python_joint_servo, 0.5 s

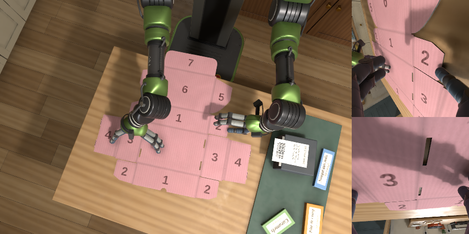R joints -17 31 55 -45 -70 -62, 741 -103 10, 48 11 -87, -17 98 3, 126, tips 0 -90 136, 12 90 136, -12 82 141. L joints 10 13 89 12 -94 -93, 580 176 52, 17 -77 -62, 4 63 -77, 79, tips 0 49 145, 12 -47 147, -12 -47 147. Torso joints 706. Base. Camera 767 58 933, -18 -6 -98, -31 95 0
right.servo_j([-0.290, 0.547, 0.955, -0.782, -1.218, -1.083])
right.gripper.move(0.126)
right.move_thumb(0.000, -0.090, 0.136)
right.move_index(0.012, 0.090, 0.136)
right.move_middle(-0.012, 0.082, 0.141)
left.servo_j([0.173, 0.231, 1.547, 0.204, -1.647, -1.621])
left.gripper.move(0.079)
left.move_thumb(0.000, 0.049, 0.145)
left.move_index(0.012, -0.047, 0.147)
left.move_middle(-0.012, -0.047, 0.147)
torso.move(0.706)
base.move(0.000, 0.000, 0.000)

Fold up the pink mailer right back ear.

right.servo_j([-0.289, 0.552, 0.917, -0.783, -1.195, -1.070])
right.move_thumb(0.000, -0.083, 0.140)
right.move_index(0.012, 0.083, 0.140)
right.move_middle(-0.012, 0.083, 0.141)
left.servo_j([0.170, 0.237, 1.543, 0.217, -1.653, -1.617])
left.gripper.move(0.081)
left.move_thumb(0.000, 0.050, 0.146)
left.move_index(0.012, -0.048, 0.147)
left.move_middle(-0.012, -0.048, 0.147)
torso.move(0.704)
